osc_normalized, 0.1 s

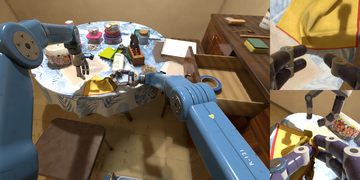R 657 209 839, 3 99 -11, 83 4 55, 0, tips 0 -6 147, 12 5 148, -12 6 148. L 656 380 837, 0 0 -100, -99 -14 0, 23, tips 0 21 145, 12 -19 147, -12 -20 147. Head 9 47. Camera 154 12 1320, 66 10 -74, 15 -99 0

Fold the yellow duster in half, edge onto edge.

[0.000, 0.000, 0.000, 0.000, 0.000, 0.000, 1.00, 0.000, 0.000, 0.000, 0.000, 0.000, 0.000, 0.000, 0.000, 0.000, 0.000, 0.000, 0.000, 0.000, 0.000, 0.000, 0.63, 0.000, 0.000, 0.000, 0.000, 0.000, 0.000, 0.000, 0.000, 0.000, 0.000, 0.000]
